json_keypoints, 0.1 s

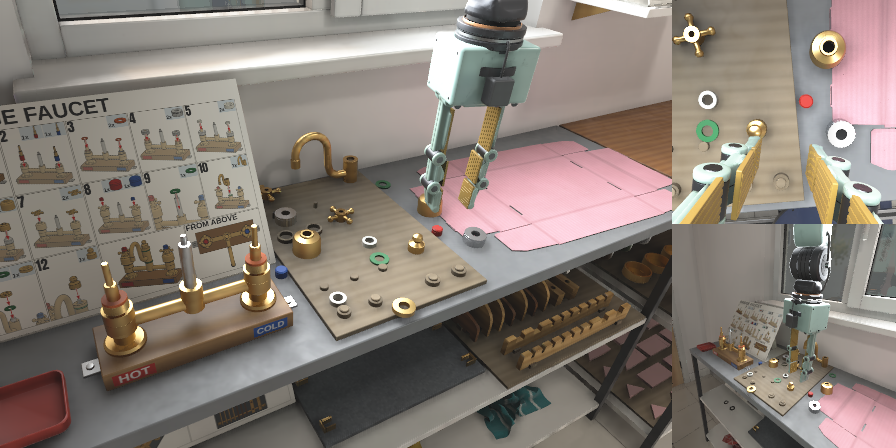R 615 103 904, 2 2 -100, -23 -97 -2, 49. Camera 109 617 1303, 71 -42 -56, -48 -87 5
{"arm": {"points": [612.8, 101.5, 1023.7, 622.9, 136.8, 904.4, 607.1, 69.8, 903.1]}}

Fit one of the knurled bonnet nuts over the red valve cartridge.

{"arm": {"points": [613.5, 55.3, 1004.6, 620.0, 89.7, 884.8, 610.9, 21.5, 884.4]}}
